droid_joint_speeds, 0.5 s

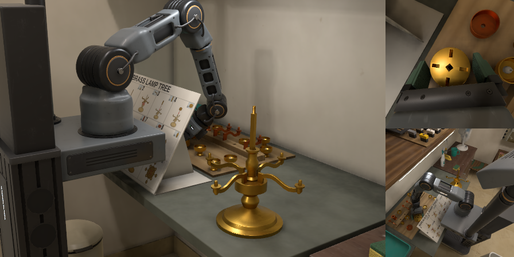R joints -14 61 97 50 57 25, 418 213 33, -43 56 -71, 79 61 0, 87. Torso joints 575. Base. Camera -419 -1150 533, 53 80 -28, 84 -55 1

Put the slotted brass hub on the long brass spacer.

[0.00, -0.03, 0.02, -0.01, 0.01, 0.01, 0.31, 0.000, 0.000, 0.000, 0.000]
